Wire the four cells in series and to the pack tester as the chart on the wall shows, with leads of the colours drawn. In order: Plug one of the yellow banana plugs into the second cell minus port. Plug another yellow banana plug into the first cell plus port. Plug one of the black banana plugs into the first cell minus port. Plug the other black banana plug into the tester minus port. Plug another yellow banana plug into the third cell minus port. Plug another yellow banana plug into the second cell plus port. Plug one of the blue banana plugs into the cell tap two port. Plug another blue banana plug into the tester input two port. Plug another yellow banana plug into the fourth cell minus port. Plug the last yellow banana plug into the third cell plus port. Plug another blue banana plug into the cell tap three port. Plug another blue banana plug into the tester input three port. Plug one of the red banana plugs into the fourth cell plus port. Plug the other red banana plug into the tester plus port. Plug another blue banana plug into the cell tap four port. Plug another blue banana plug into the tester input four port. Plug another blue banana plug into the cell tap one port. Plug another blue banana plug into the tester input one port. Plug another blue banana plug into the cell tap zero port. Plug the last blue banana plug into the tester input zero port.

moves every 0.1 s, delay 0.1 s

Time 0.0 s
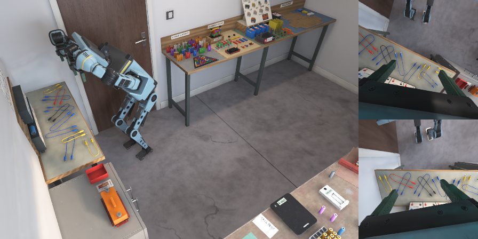C543 R268766706500600500571500430110e244748769 L311764651499600500572500430110e374746625

hold
R500498500 L500498500
R500493501e502492502 L500492501e501492502
R501486501e503484503 L501485501e502484503
R501479501e503479502 L501479501e503479503
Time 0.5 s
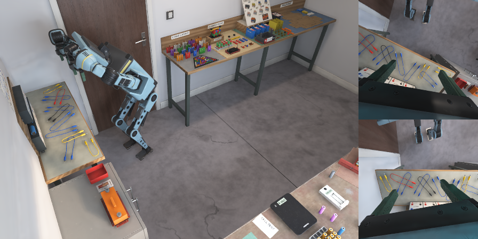C543 R268762706500600500571500430110e245745769 L311760651499600500572500430110e374742626

R501475500e504477501 L501475501e502477504
R500472500499500501500e505475500 L500472500499500501500e501475506
R500473500e505476501 L500474500e501476506
R501478501e503479501 L501478501e502479504
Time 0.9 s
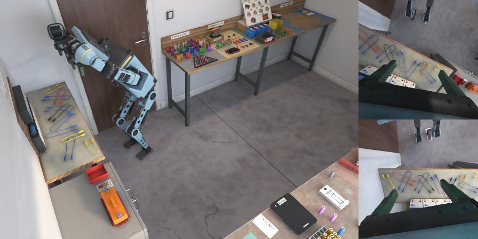C543 R269752706499600499571500430110e247737769 L312750651498600499572501430110e375735627

R501480500e503480501 L501480500e502479503
R500479500e503479501 L500479500e501479504
R500478500e503479501 L500478500e501479504
R500479501e503479502 L500479501e502479504
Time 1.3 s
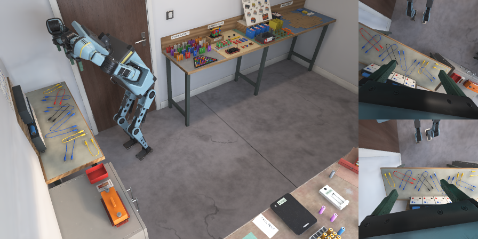C543 R269742706499600499571500430110e248728770 L312740652498600499572501430110e375725629

R501480501e503479502 L500480501e502479504
R500480500e503480501 L500480500e502480504
R500480499e503480501 L500480500e502480504
R500480499e504479501 L500480499e502480505
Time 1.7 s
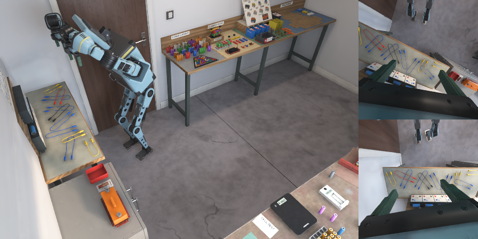C543 R269733707499600499571500430110e250719770 L312731652498600499572501430110e376716631

R499483499e503481502 L499483499e502481504
R498490499e503482503 L498490498e503483503
R498497498501500499500e501490502 L497498498501500499500e502491501
R498503498 L498503498
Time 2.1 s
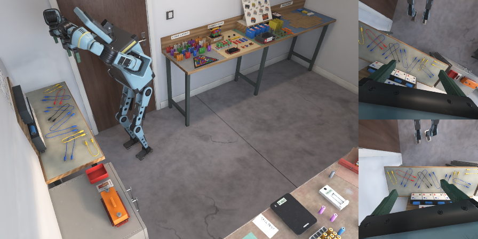C543 R269727706499600499571500430110e251709772 L312725651499600500572501430110e377707633

R498503498
hold
hold
L501498501
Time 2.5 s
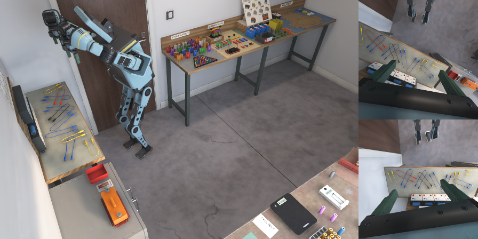C543 R268728706500600500571500430110e251710771 L311726651500600500572500430110e377708633

B501501499
B503504498
B506508496
B509513494
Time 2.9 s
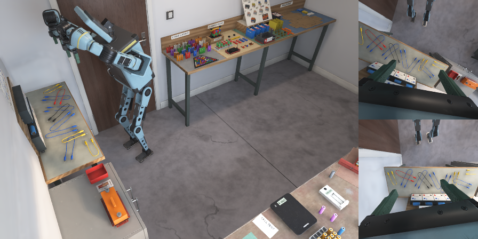C543 R268728705500600500571500430110e251710770 L311726650500600500571500430110e376708632

B512517492
B514521490
B517524489
B519527487
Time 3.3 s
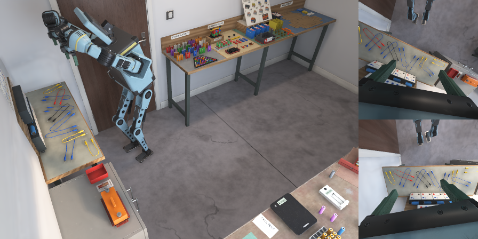C543 R269728698500600500569500428110e253710765 L310726642500600500570500428110e375708624

B521530485
B523533484
B525535483
B526536483
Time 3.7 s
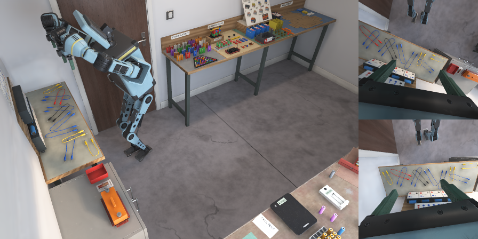C543 R270728685500600500565500424110e258710752 L309726627499600500566500425110e372708604

B526537482
B526538482
B527538481
B527538482
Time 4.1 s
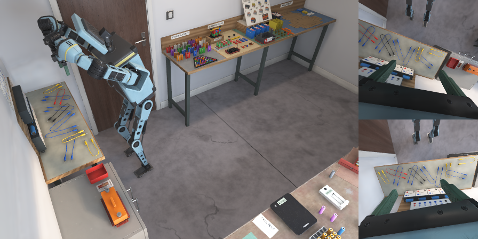C543 R271728673500600500562500421110e261710742 L306726613500600500562500422110e369708589

B526537482
B526536483
B525534483
B523532484
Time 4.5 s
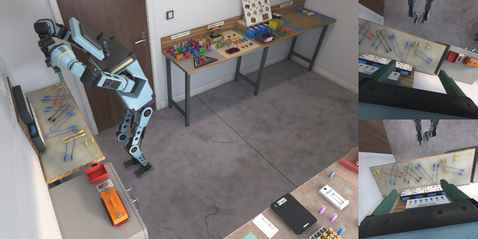C543 R270728659500600500557500418110e265710728 L303726597499600500558500419110e364708570

B520530486
B518527487
B517523489
B514520490
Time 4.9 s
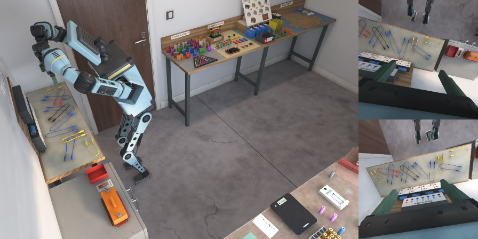C543 R270728647500600500554500416110e267710715 L299726584499600500554501416110e359708552

B511516492
B509512494
B506508496
hold
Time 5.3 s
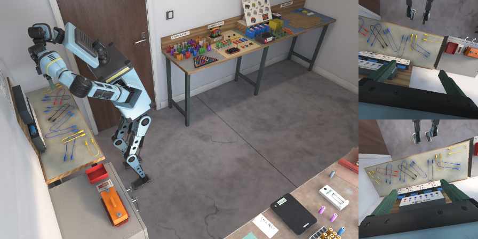C543 R269728643500600500552500415110e268710711 L297726579499600500553501415110e357708546

hold
hold
hold
R500501499
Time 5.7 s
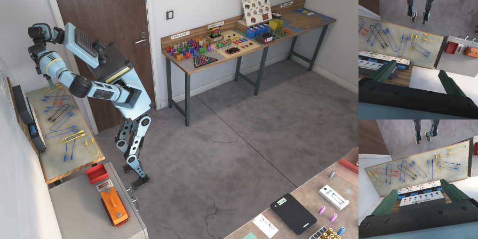C543 R269728643500600500552500415110e268710710 L297726579499600500552500415110e356708546

R501502497499500498500
R503502496498500497500
R505503496497500495500
R506505494497499494500
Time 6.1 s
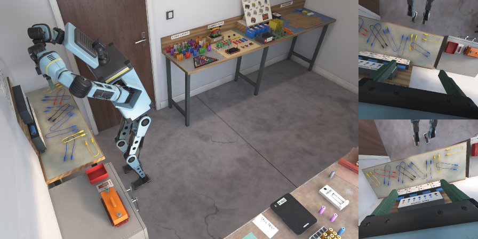C543 R270729642503600498552497415110e268710710 L297726579499600500553500415110e356708546

R507506492496499493500
R509506490495500491500
R511505490494500489500e491514498
R512505490493500487500
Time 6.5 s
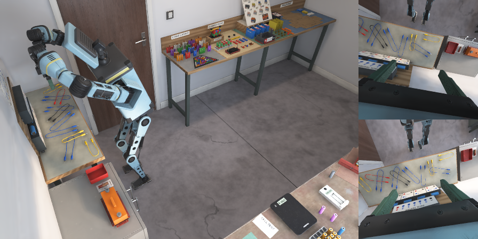C543 R273731638515599492551485415110e266713710 L297726579499600500553500415110e356708546

R513505489493501486500
R515503488493501484500
R516501488492501482500e490520500
R516499489492502481500e489523501
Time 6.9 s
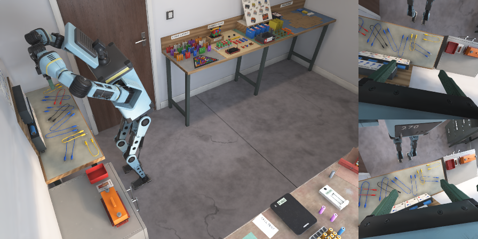C543 R279733633536592481545466418110e262720710 L297726579499600500553500415110e356708546

R515497489492503479500e490524502
R516492490492503477500e491524502
R514491491493504475500e491527504
R512485492493505474500e492527504
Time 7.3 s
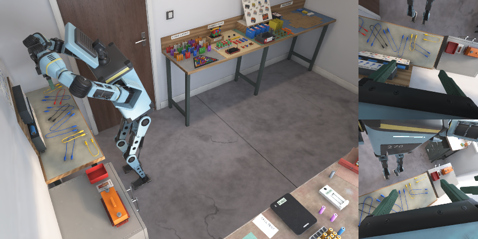C543 R286731629561573469527444422110e258730710 L297726579499600500553500415110e356708545

R508483493493506473500e493528506
R504480495494506471500e494530506
R500476497494506469500e495531507
R494475499495507468500e496532508
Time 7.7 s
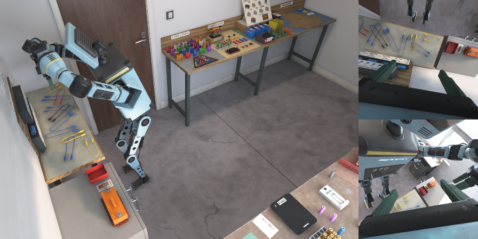C543 R289721626583534456490432428110e254745713 L297726579499600500552501415110e356708546

R487473501497507466500e498533510
R480472504498507465500e500532510
R473473506498507464500e502533512
R465475508499507463500e503533513
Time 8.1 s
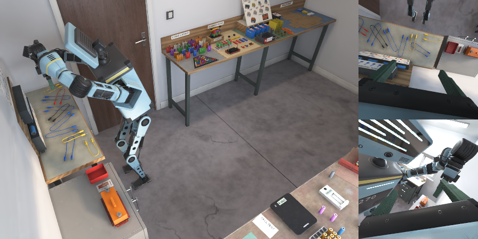C543 R283711627585494447454442433110e254755717 L297726579499600500553501415110e356708546

R458478510500506462500e505533514
R451482513501506461500e507532516
R446487516501505461500e509530518
R442495518501505460500e510528518
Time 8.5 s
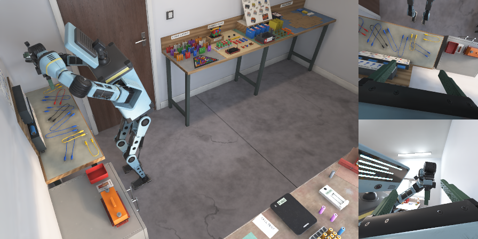C543 R264702632563452440424478439110e256769723 L297726579499600500552501415110e356708546

R438501520502504460500e512528519
R436508522502503460500e514526519
R435516523502503460500e515524520
R436523525502502460500e517521521
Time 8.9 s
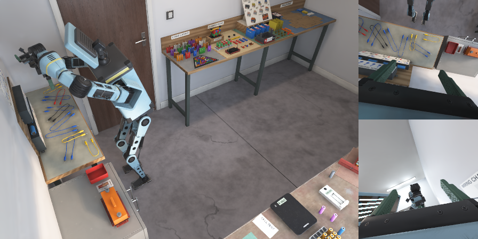C543 R234705642517426435424532443110e263783734 L297726579499600500553501415110e356708546

R438531526502501460500e518520521
R443536527502501461500
R446544527502501460500
R452547528501500461500
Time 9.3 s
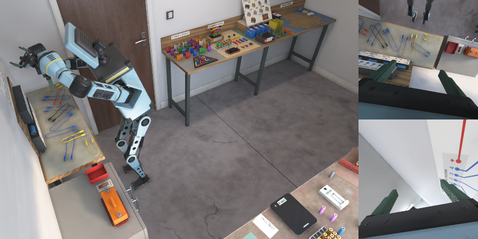C543 R211718652478429433450567446110e269788741 L297726579499600500553501415110e356708545

R458552527501499462500
R462557527501500461500
R466561527503501460500
R471561524505502461500
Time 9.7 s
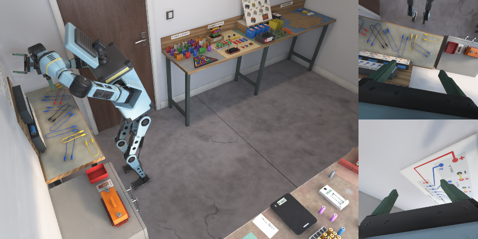C543 R194741664443454432496584447110e277792750 L297726579499600500553501415110e356708545

R476557522508503464500e510494514
R482552520509503468500e506494510
R488548520510503471500e503492508
R493546520510504472500e502492507
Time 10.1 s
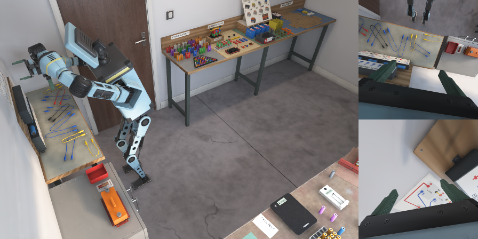C543 R184765673427496431538581455110e282789757 L297726579499600500553501415110e356708546

R497541522510504473500e502491506
R502540523509504474500e502491506
R507536523509503475500e501490506
R510534523509503476500e500491505
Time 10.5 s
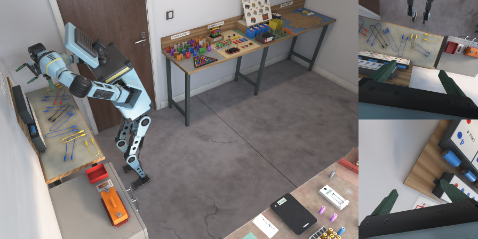C543 R184782683430533437565566462110e283786760 L297726579499600500552501415110e356707546

R513529523509503477500e500490504
R515525523509503479500e499490503
R515521523509503481500e499491503
R516518523509503482500e498492502
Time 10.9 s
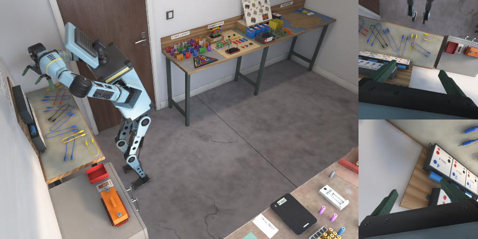C543 R190794693443562446582546466110e283782762 L297726579499600500552501415110e356707546

R516512522509502483500e498492501
R516510521508502484500e498492501
R516509521508502485500e498492501
R517507520508502486500e499493501
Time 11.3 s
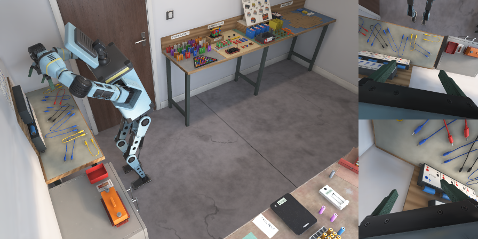C543 R196800702459580457590529468110e283779763 L297726579499600500553501415110e356708546

R516504519507502488500e499494501
R515504518506502489500e499495501
R515503517506502489500e499495501
R513499515505501491500e499494501
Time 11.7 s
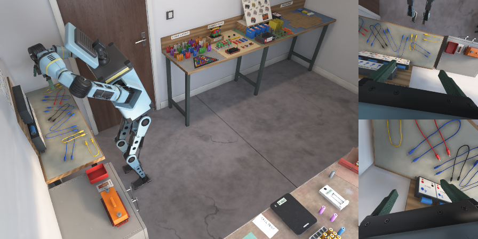C543 R203802710473590466593515467110e283776763 L297726579500600500553500415110e356708545

R513500513505501491500e499495500
R512500512504501492500e499496500
R510499511504501493500e501497501
R509500509503501494500e499498500
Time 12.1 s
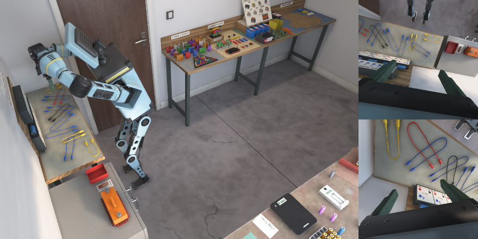C543 R209801716484595473594506466110e282774764 L297726579499600500552501415110e356707546

R507498507502501496500e500498501
R505499505502500497500
R504499504502500498500
R502499502501500498500
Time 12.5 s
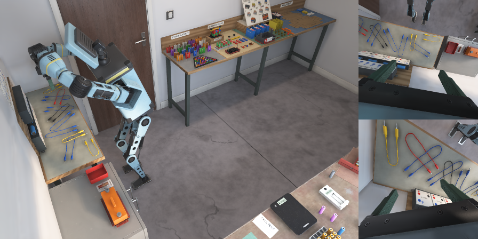C543 R211801718490597476594501465110e282773764 L297726579499600500553500415110e356708545

R501500501500500499500
hold
hold
L504513499499507502460e510500491
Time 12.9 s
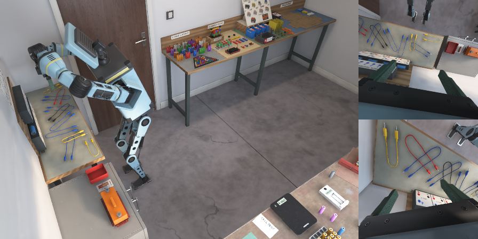C543 R212801719491597476594500465110e282773764 L297726579499600500553500415110e356708546

L508528498498516504460e520500483
L512542497498523506460e525506475
L514551497498528507460e522519469
L516557498498532509460e521531464
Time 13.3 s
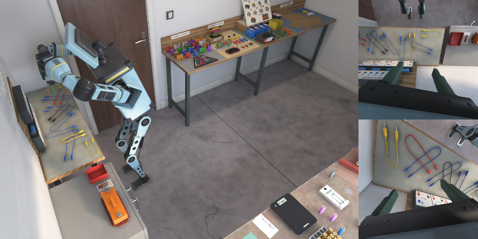C543 R212801719491597476594500465110e282773764 L301739578492600498529500404067e363709539

L517562498499535510470e522540462
L518562500501535510500e522546464
L519564500502533509500
L519564500503530509500
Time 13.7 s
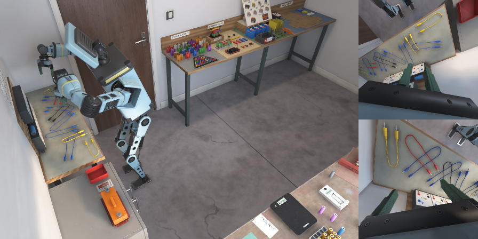C543 R212801719491597476594500465110e282772764 L308766578478597505479500402030e372725524

L519561501504528510500
L520563501505524509500
L520563500506521508500e539543487
L519563500507518508500e540539492
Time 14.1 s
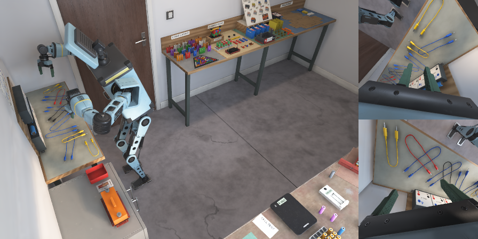C543 R212801719491597476594500465110e282773764 L316793578470593520443500418030e385746513

L519562501507517508500e540536495
L520563501507516507500e536536499
L518560501507514507500e532528501
L516557501506512506500
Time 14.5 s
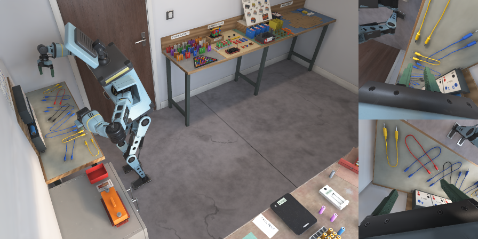C543 R212801719491597476594500465110e282773764 L324820578467587538425500434030e401762511

L513552502505510504500
L505542504503506502500
L499531505501503501500
L498517504
